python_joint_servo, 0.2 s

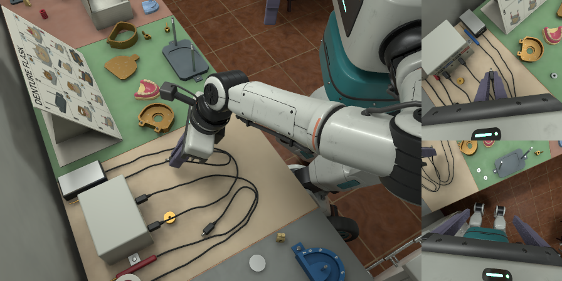R joints 126 14 -83 100 -52 98 -89, 305 -1 1041, 0 0 -100, 0 -100 0, 128. L joints -39 126 30 119 -93 49 -125, 496 301 848, 42 -1 -91, -4 -100 0, 12. Torso joints 240. Camera 387 670 1501, 5 -54 -84, -100 -6 -2
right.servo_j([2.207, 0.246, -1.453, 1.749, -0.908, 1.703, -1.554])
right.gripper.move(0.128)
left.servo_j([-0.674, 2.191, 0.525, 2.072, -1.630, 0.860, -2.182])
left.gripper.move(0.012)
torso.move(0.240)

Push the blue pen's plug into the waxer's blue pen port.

left.servo_j([-0.640, 2.188, 0.500, 2.049, -1.640, 0.907, -2.078])
left.gripper.move(0.000)
